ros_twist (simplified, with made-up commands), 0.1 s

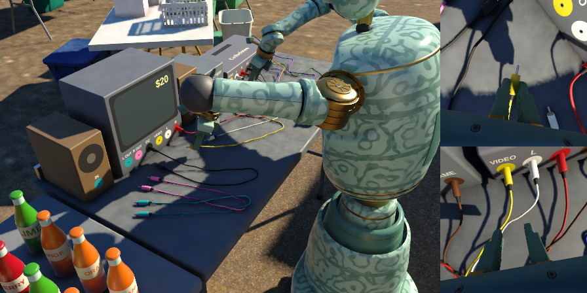R 567 -223 79, 38 0 -93, 1 -100 0, 32. L 533 226 42, 30 19 -94, 57 -82 1, 11. Base. Camera -137 1057 804, 46 -67 -59, -84 -54 -4

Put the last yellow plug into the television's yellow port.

right_twist: {linear: {x: 0.000, y: 0.000, z: 0.000}, angular: {x: 0.00, y: 0.00, z: 0.00}}
right_gripper: {position: 0.032}
left_twist: {linear: {x: 0.044, y: 0.029, z: 0.066}, angular: {x: 0.00, y: 0.01, z: -0.40}}
left_gripper: {position: 0.000}
cmd_vel: {linear: {x: 0.000, y: 0.000}, angular: {z: 0.00}}
